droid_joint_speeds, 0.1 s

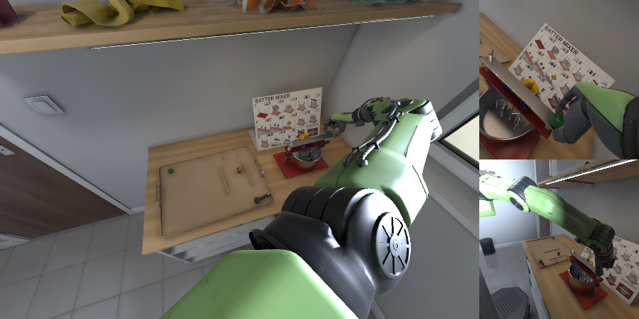R joints -53 87 34 50 97, 254 -765 194, 1 1 -100, 98 -20 1, 18, tips 9 24 124, 20 69 125, 7 45 70, -10 42 61. Torso joints 792. Base. Head -41 53. Camera 106 -49 739, 46 -40 -80, -65 -76 0

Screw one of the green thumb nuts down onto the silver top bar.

[0.00, 0.00, 0.00, 0.00, 0.00, 0.93, -0.012, 0.027, -0.002, 0.015, -0.025, -0.002, 0.000, 0.000, 0.000, 0.000, 0.000, 0.000, 0.000, 0.000, 0.000, 0.00, 0.00, 0.00]
